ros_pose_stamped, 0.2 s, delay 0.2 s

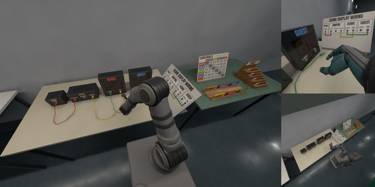R 504 62 144, 79 6 -61, 8 -100 0, 18, tips 13 18 105, 13 61 105, 5 36 62. Base. Head -14 49. Camera 15 138 758, 64 -16 -76, -24 -97 0
pose: {position: {x: 0.5037, y: 0.0620, z: 0.1438}, orientation: {x: -0.898, y: -0.035, z: -0.439, w: 0.019}}
gripper: {position: 0.0182}
thumb: {thumb_x: 0.0128, thumb_y: 0.0178, thumb_z: 0.1047}
index: {index_x: 0.0131, index_y: 0.0611, index_z: 0.1052}
middle: {middle_x: 0.0049, middle_y: 0.0361, middle_z: 0.0622}
base: {forward: 0.0000, left: 0.0000, turn_left: 0.000}
head: {pan: -0.244, tilt: 0.857}

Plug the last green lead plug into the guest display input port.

pose: {position: {x: 0.5038, y: 0.0624, z: 0.1438}, orientation: {x: -0.898, y: -0.035, z: -0.439, w: 0.018}}
gripper: {position: 0.0185}
thumb: {thumb_x: 0.0130, thumb_y: 0.0179, thumb_z: 0.1047}
index: {index_x: 0.0131, index_y: 0.0608, index_z: 0.1052}
middle: {middle_x: 0.0049, middle_y: 0.0362, middle_z: 0.0624}
base: {forward: -0.0034, left: -0.0245, turn_left: 0.000}
head: {pan: -0.242, tilt: 0.856}
